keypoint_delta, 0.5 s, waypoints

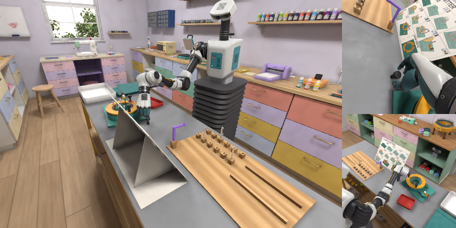R -129 460 838, 1 100 -2, 7 -2 -100, 22, tips 15 21 124, 15 73 125, 6 44 73, -10 40 65, -21 39 59. Base. Camera 504, 0 46 89, 100 -1 0

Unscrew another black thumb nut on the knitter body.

R500459500501501495500501504t500499500i500500500m500500502r500500501l500500500 B500500500
